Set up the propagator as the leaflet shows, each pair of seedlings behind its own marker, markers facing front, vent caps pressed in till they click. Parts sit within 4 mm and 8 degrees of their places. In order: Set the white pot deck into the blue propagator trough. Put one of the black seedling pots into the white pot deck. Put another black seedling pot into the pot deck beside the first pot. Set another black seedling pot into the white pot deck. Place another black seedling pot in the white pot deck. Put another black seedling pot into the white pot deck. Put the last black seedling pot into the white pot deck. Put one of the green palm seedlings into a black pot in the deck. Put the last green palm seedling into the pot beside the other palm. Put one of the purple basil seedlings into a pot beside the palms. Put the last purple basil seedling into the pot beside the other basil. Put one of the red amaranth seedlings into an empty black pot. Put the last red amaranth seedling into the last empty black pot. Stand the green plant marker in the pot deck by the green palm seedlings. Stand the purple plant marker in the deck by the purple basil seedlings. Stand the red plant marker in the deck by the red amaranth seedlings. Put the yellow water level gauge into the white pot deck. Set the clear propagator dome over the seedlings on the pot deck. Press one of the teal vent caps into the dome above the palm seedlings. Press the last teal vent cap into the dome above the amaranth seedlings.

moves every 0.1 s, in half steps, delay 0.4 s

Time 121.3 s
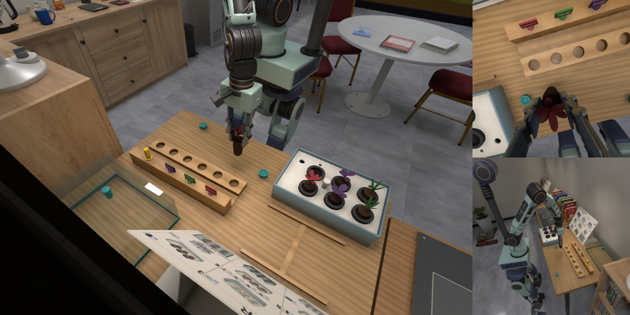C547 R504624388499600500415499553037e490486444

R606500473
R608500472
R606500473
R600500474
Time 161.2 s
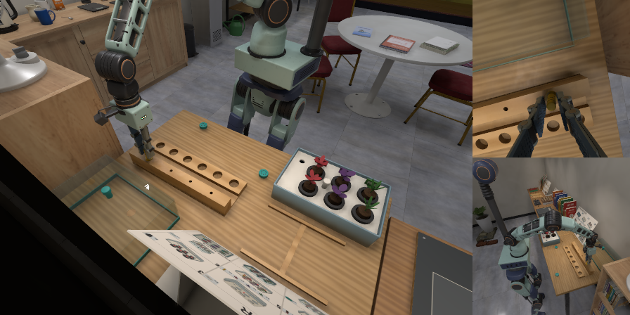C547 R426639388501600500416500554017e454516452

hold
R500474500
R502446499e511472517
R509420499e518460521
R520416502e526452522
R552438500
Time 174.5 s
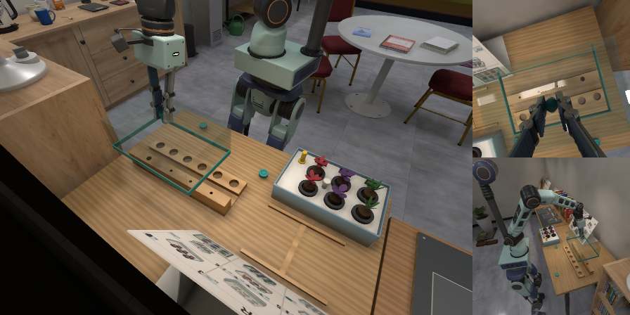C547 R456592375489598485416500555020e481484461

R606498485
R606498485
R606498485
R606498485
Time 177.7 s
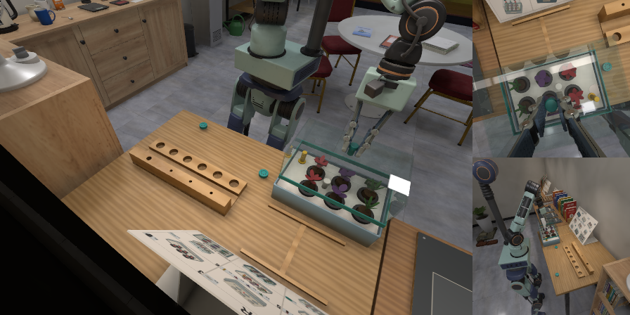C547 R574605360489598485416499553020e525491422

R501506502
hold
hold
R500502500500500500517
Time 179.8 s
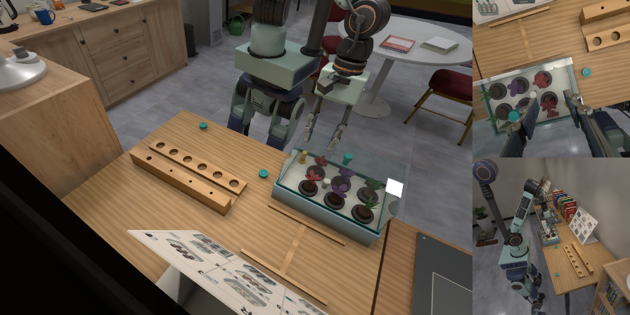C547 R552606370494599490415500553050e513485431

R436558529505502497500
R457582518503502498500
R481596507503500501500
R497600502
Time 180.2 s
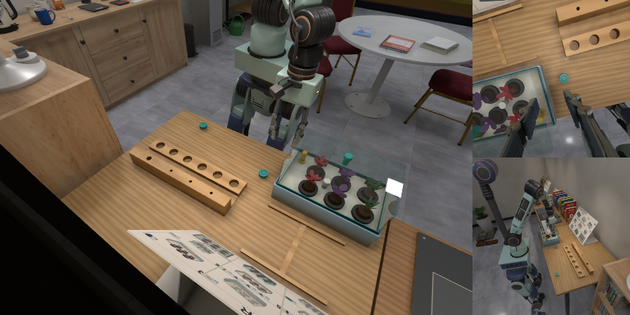C547 R532612379499600497415500553050e502484438

R501596502e504552436
R502582499
R500562500
R502540499
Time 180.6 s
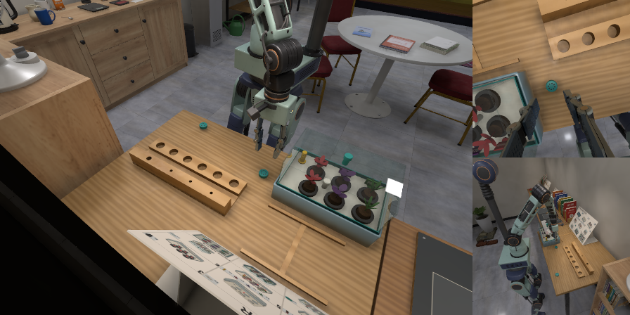C547 R524631382500600500415500553050e494491432

R500518500
hold
R500500500
hold
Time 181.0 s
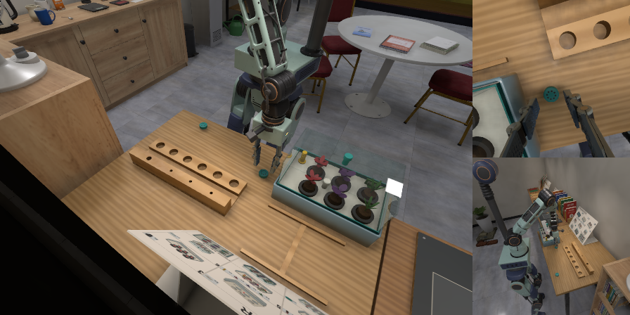C547 R524647382500600500415500553050e495502420

R500502500
R500514500
R500526500
R500530500502500499500
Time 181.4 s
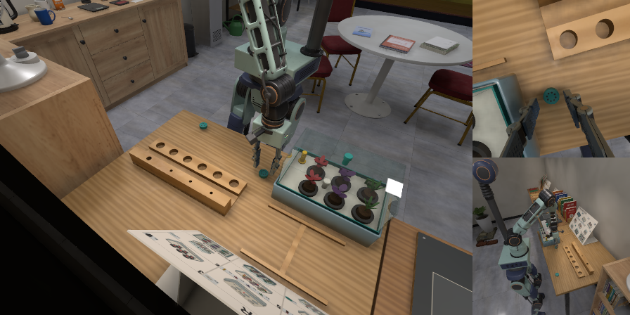C547 R524649382500600500415500553050e496503418

R500524500
R500514500
R499508498
hold
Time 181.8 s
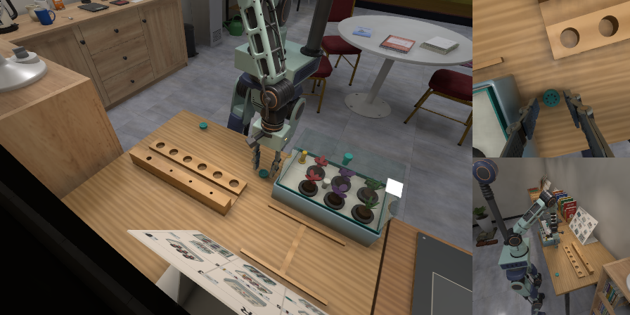C547 R524652382500600500416500554050e497505416

R500500500
R500500500500500500470
R500500500
R500500500
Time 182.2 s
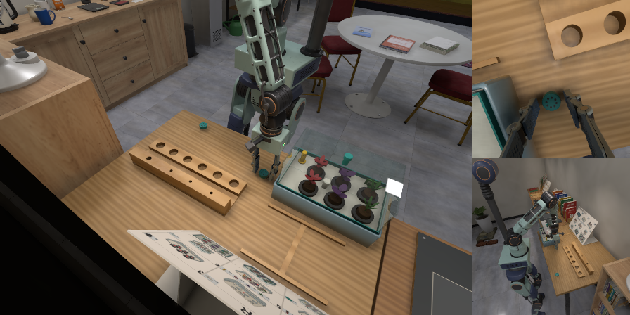C547 R524655382500600501416500553050e497508414

hold
hold
hold
hold
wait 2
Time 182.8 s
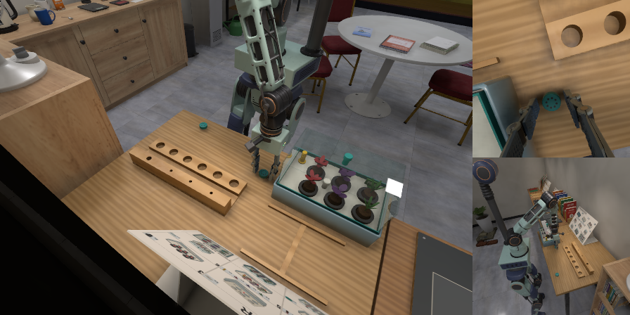C547 R524655382500600501416500554049e497508414

hold
R500476500
R500446500
R498420501
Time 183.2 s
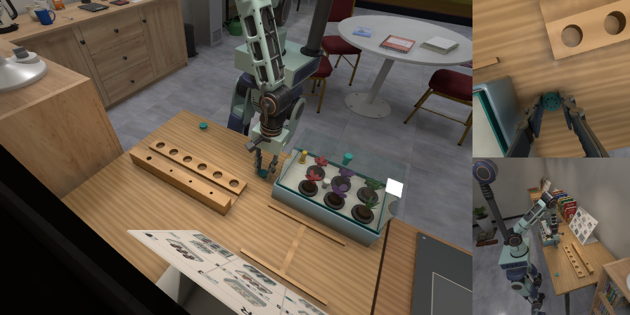C547 R524655382500600501416500553032e497508414

R498406501500500500500e482446561
R500398500e484446567
R500396500e491448567
R500396500e498450568
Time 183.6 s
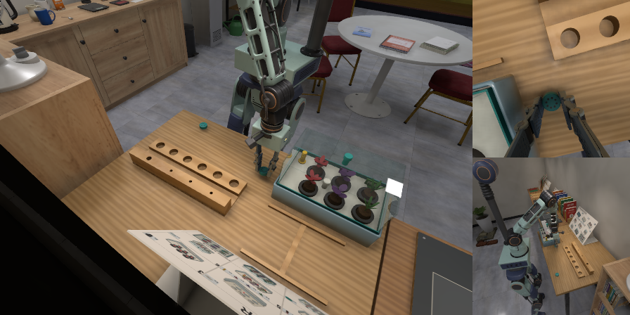C547 R524650382500600500416500554032e497504417

R502396499e504454566
R507400496e511460559
R516408492e517468546
R543436478e520488509
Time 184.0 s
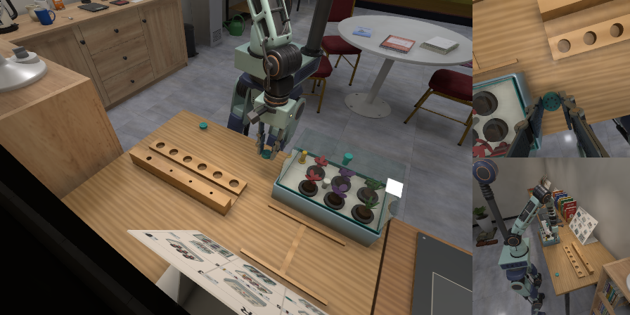C547 R524628382500600499416500554032e494491432

R570464465e522506472
R588486456e526518448
R593496453e531524440
R595500452e534528438
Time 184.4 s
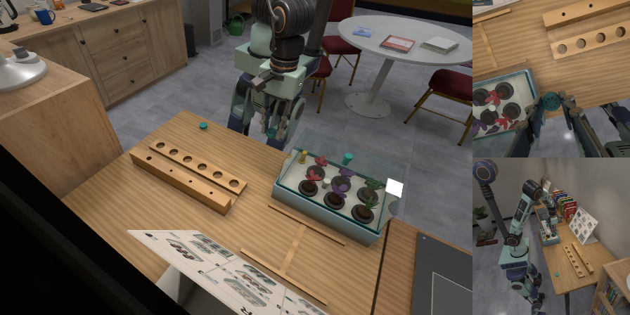C547 R525606381500600500415500553032e497482445

R593500453e538530440
R596500453e543532442
R593500455e547534447
R593500453e551538446
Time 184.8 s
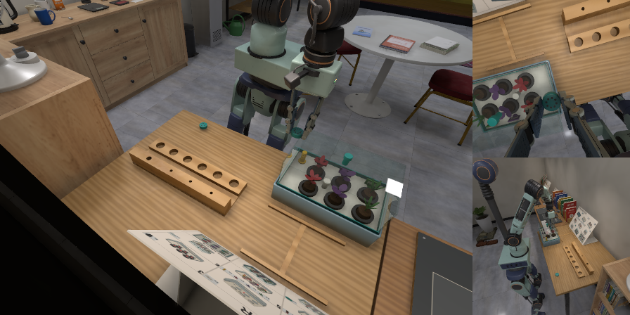C547 R543601373500600501415499553032e503485435

R591500454e556540450
R594500454e562542451
R590504455e562546456
R575524462
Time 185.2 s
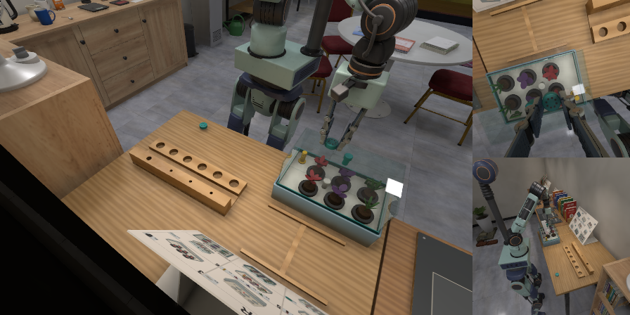C547 R564601363500600501415499553032e512493422

R556542472
R530544483
R511534495
R500520500
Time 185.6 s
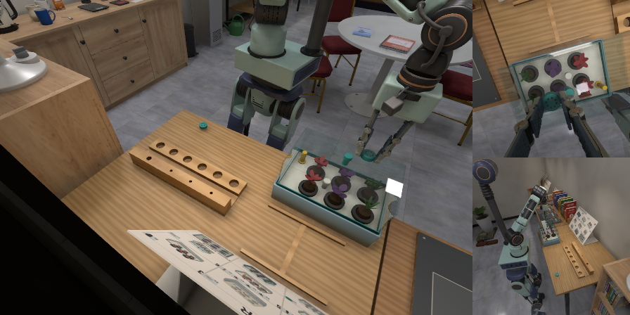C547 R584601353499600501415499553032e526503411

R498506501
hold
hold
R501504502
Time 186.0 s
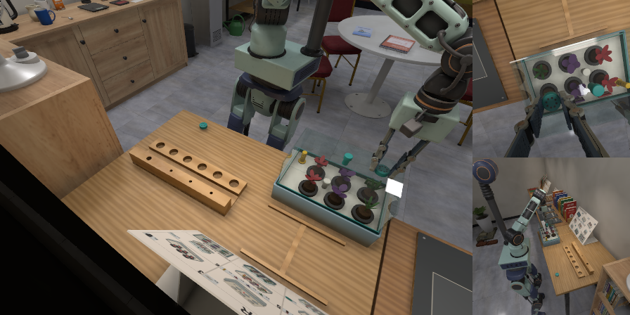C547 R592610349500600501415499553032e533510406

R503510501
R502512499
R500510500
R500510500
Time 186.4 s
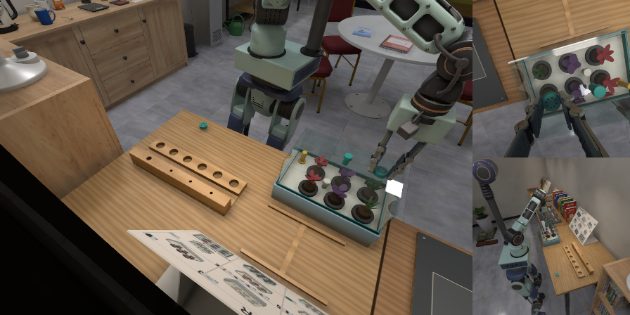C547 R592611349500600500415500553032e532510406

R500510500
R500510500
R500510500
R500512500
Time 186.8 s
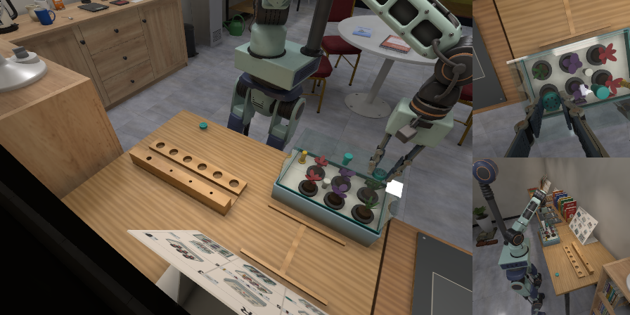C547 R592613349500600500415500553032e533511405

R500514500
R500516500
R500514500
hold
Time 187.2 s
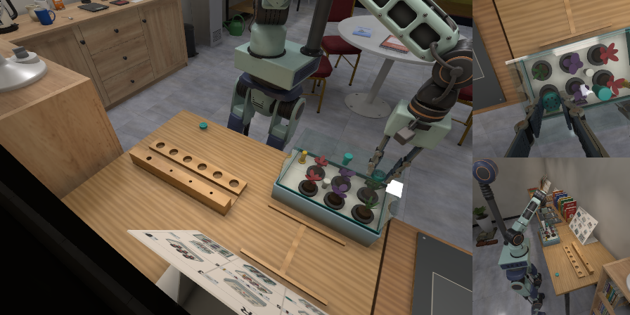C547 R592614349500600500415500553032e533512405

hold
R500512500
R500510500
R500508500
R500506500500500500512
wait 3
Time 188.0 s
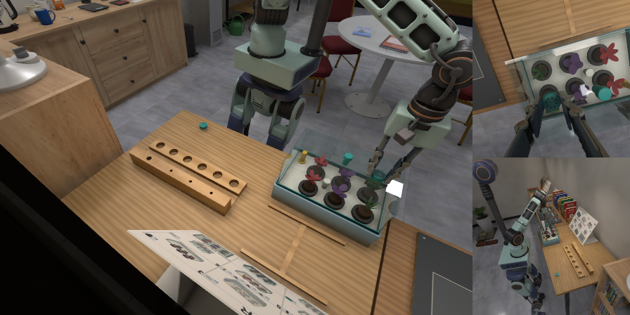C547 R592615349500600500415500553032e533512405

hold
hold
R498476501
R492450505500500500506
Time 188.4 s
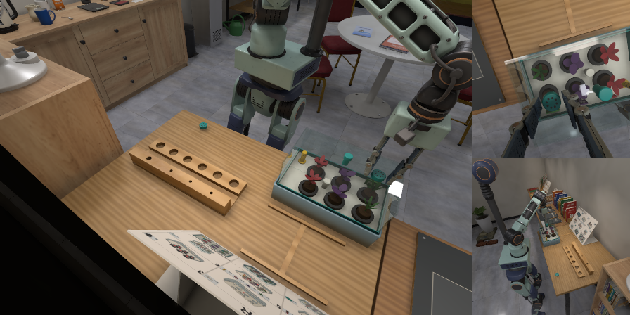C547 R592615349500600500415500553044e533512405

R472438520500500500500e468460525
R449450539
R429472552
R419490563502500499500
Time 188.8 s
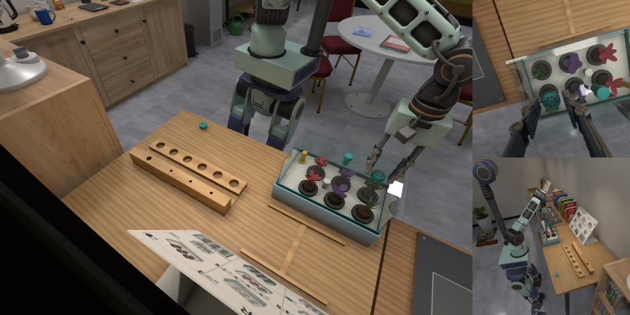C547 R592612349500600500415500553044e533511406

R414498566
R413500565504500500500e442458554
R414500566e446462556
R414500566e454462562
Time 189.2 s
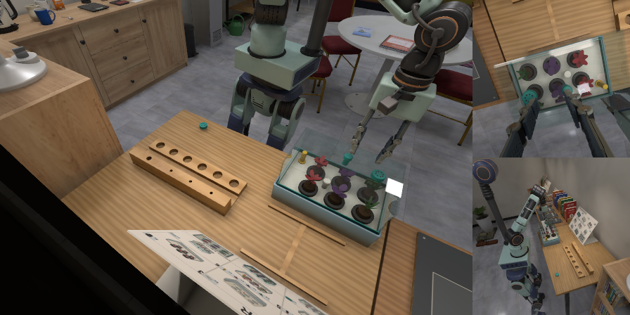C547 R579603358500600500415500553050e524500414

R413500567
R413500567504500500500
R413500565
R413500565e476472574
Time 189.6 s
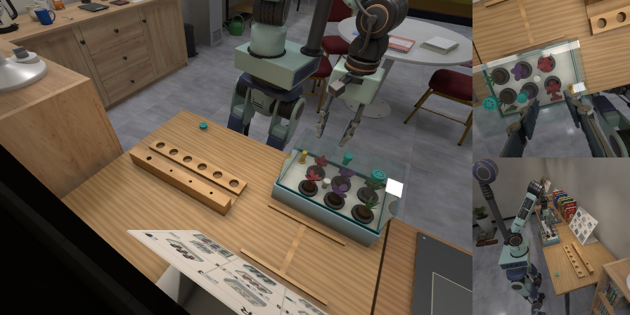C547 R561603373501600501415500553050e511489427

R414500566
R414500566
R413500567503500501500
R414500566504500500500e502480567
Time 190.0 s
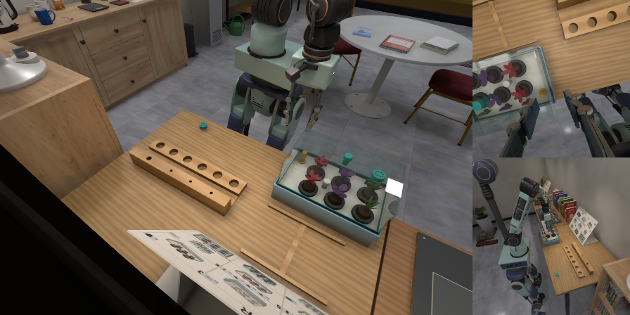C547 R541603387502600502415500553050e504480443

R413500565e506484562
R411500566e518486558
R411500569503500501500
R411500569
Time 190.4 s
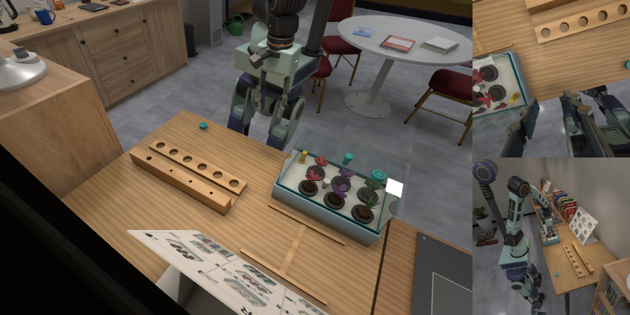C547 R522603402502600502415501553050e503474461

R411500569503500501500
R414500569e510496534
R414498569e498502534
R411498569503500501500e490504533
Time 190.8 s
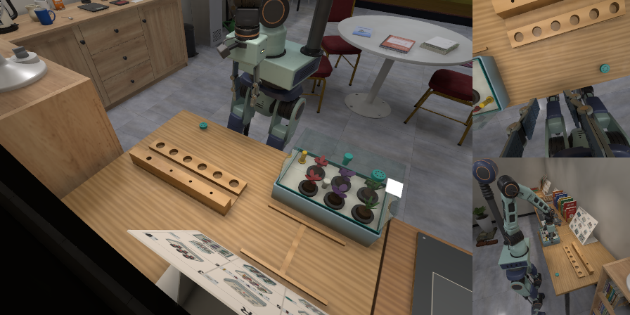C547 R504603416503600503415501553050e506471474

R413500567e481506529
R413504565504500502500e468510532
R426526554e443520529
R443556541
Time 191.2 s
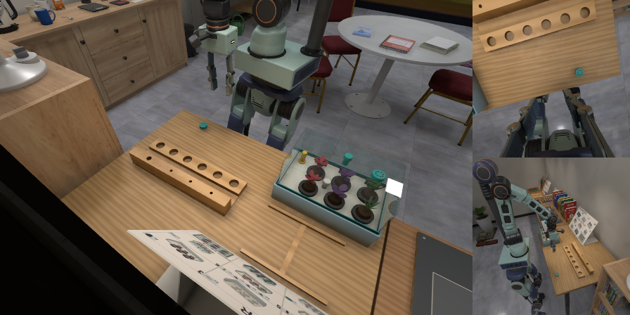C547 R485603431504600504415502553050e508470483

R469584522
R490602506
R499608498e400554459
R501608497501500502500
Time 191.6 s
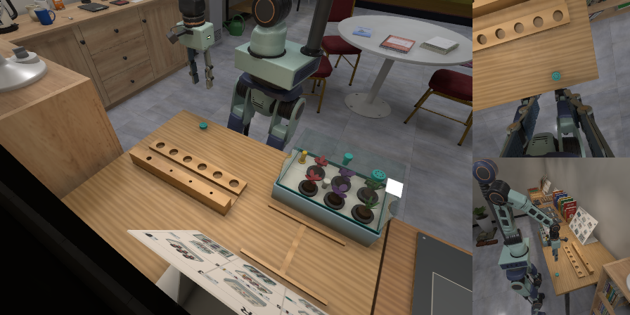C547 R468607444505600505415501553050e500473491

R502600499
R502588499
R502566499
R502544499
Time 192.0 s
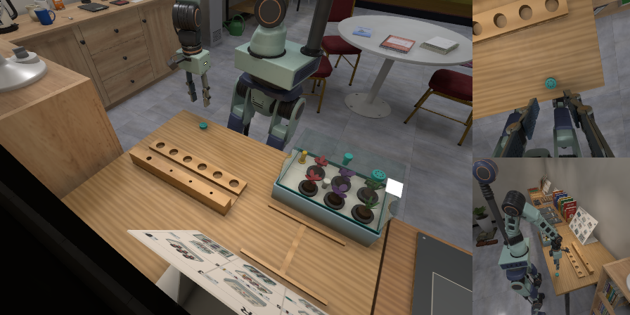C547 R465629446505600506415501553050e478483488

R500522500
hold
hold
hold
